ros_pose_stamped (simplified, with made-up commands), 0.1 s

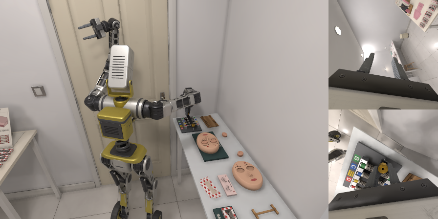R 541 -332 67, 0 0 -100, 93 -37 0, 26. L 128 241 785, -81 57 -15, -6 -33 -94, 50. Base. Camera -904 -565 960, 82 26 -51, 28 -96 -3
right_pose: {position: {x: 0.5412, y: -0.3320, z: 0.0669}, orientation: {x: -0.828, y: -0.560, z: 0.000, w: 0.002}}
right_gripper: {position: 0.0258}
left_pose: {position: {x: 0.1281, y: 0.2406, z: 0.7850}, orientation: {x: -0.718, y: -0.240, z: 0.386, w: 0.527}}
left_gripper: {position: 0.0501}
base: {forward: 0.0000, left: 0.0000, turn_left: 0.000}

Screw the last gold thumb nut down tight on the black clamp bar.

right_pose: {position: {x: 0.5403, y: -0.3308, z: 0.0669}, orientation: {x: -0.934, y: -0.358, z: 0.001, w: 0.001}}
right_gripper: {position: 0.0180}
left_pose: {position: {x: 0.1283, y: 0.2408, z: 0.7849}, orientation: {x: -0.718, y: -0.240, z: 0.386, w: 0.527}}
